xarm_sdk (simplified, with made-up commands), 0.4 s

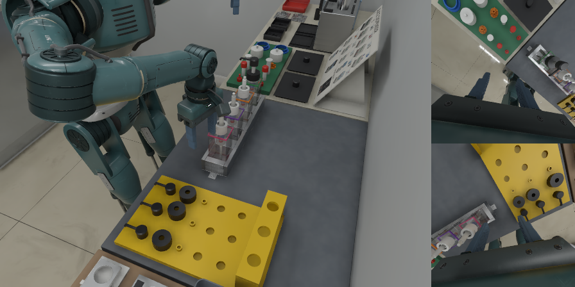R 363 -143 203, 0 1 -100, -30 -96 -1, 62. L 239 419 316, 1 1 -100, 47 -89 0, 56. Base. Camera 629 -689 740, -28 68 -68, 92 39 0
right.set_servo_cartesian([363.2, -143.5, 203.5, -179.7, 0.0, -17.2])
right.set_gripper_position(479)
left.set_servo_cartesian([238.5, 418.7, 316.2, -179.9, -0.6, 27.7])
left.set_gripper_position(430)
base.move(0.0, 0.0, 0.0)

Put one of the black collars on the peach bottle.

right.set_servo_cartesian([356.3, -236.6, 142.7, -180.1, 0.1, -14.3])
left.set_servo_cartesian([238.9, 418.4, 316.2, -179.8, -0.6, 27.7])
